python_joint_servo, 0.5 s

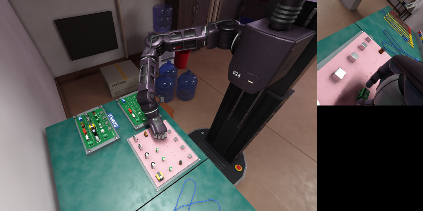R joints 78 44 -109 94 114 -37 -60, 450 -93 19, 0 1 -100, 1 100 1, 12, tips 13 22 104, 13 57 106, 5 36 62, -8 33 55, -18 33 50. Torso joints 631. Base. Camera 682 225 640, -39 -57 -73, -83 56 1
arm.servo_j([1.358, 0.774, -1.907, 1.637, 1.993, -0.647, -1.039])
arm.gripper.move(0.012)
arm.move_thumb(0.013, 0.022, 0.104)
arm.move_index(0.013, 0.057, 0.106)
arm.move_middle(0.005, 0.036, 0.062)
arm.move_ring(-0.008, 0.033, 0.055)
arm.move_little(-0.018, 0.033, 0.050)
torso.move(0.631)
base.move(0.000, 0.000, 0.000)

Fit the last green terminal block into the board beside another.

arm.servo_j([1.347, 0.769, -1.905, 1.628, 1.991, -0.642, -1.045])
arm.gripper.move(0.005)
arm.move_thumb(0.013, 0.025, 0.104)
arm.move_index(0.014, 0.047, 0.106)
arm.move_middle(0.005, 0.036, 0.063)
arm.move_ring(-0.009, 0.034, 0.056)
